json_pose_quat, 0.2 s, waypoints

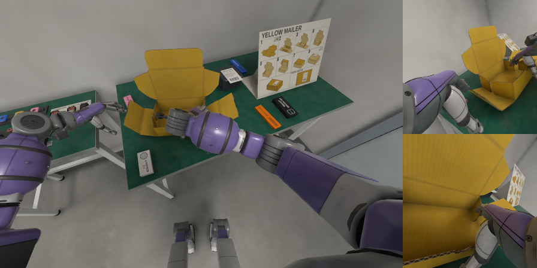R 504 9 810, 12 5 -99, 82 -57 7, 96, tips 15 -37 105, 21 131 106, 5 130 108, -13 132 104. L 498 311 872, 14 -43 -89, -88 37 -31, 83, tips 15 1 125, 18 -97 127, 4 -96 125, -13 -97 122. Base. Head -4 59. Camera 146 -5 1317, 52 -4 -86, -7 -100 0
{"right": {"position": [0.504, 0.009, 0.810], "rotation": [0.007, 0.883, 0.465, 0.065], "gripper": 0.096, "thumb": [0.015, -0.037, 0.105], "index": [0.021, 0.131, 0.106], "middle": [0.005, 0.130, 0.108], "ring": [-0.013, 0.132, 0.104]}, "left": {"position": [0.498, 0.311, 0.872], "rotation": [0.058, 0.516, -0.824, 0.226], "gripper": 0.083, "thumb": [0.015, 0.001, 0.125], "index": [0.018, -0.097, 0.127], "middle": [0.004, -0.096, 0.125], "ring": [-0.013, -0.097, 0.122]}, "base": [0.000, 0.000, 0.000], "head": [-0.069, 1.028]}

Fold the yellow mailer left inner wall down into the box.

{"right": {"position": [0.504, 0.010, 0.808], "rotation": [0.006, 0.884, 0.463, 0.062], "thumb": [0.017, -0.037, 0.105], "index": [0.019, 0.131, 0.106], "middle": [0.006, 0.127, 0.110], "ring": [-0.013, 0.130, 0.105]}, "left": {"position": [0.503, 0.268, 0.898], "rotation": [0.006, 0.469, -0.862, 0.194], "gripper": 0.084, "thumb": [0.015, 0.003, 0.124], "index": [0.021, -0.100, 0.125], "middle": [0.004, -0.097, 0.125], "ring": [-0.013, -0.096, 0.122]}}
